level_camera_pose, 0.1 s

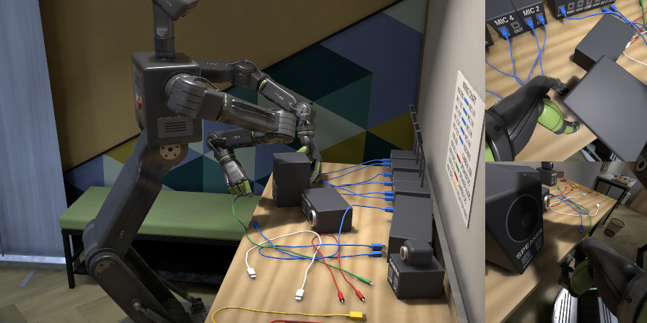R 23 771 1739, 42 91 4, 14 -2 -99, 0, tips 19 34 106, 19 54 109, 6 45 63, -10 43 56, -22 42 51. L 193 719 1802, -55 78 -29, -82 -45 34, 70, tips 15 -4 124, 24 -90 126, 7 -90 125, -10 -40 66, -21 -39 60. Base. Camera 794, 0 35 94, 100 0 0
R506693685542591504514498401000t500500500i500500500m500500500r500500500l500500500 L548680700445578471418455534070t500500500i500500500m500500500r500500500l500500500 B500500500

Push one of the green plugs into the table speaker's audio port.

R507693685542591504515498401000t500508495i502490494l501499501 Lr500500499l499500500
